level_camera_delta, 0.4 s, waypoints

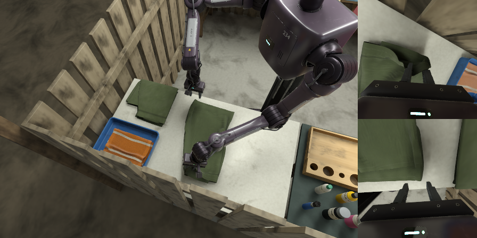R -5 1115 723, 2 100 -1, -93 3 36, 48. L -48 1118 286, -29 95 -10, -96 -28 7, 25. Base. Camera 1211, -8 89 45, 100 9 0

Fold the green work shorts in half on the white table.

R504451491501500503503 L521460507495511502505
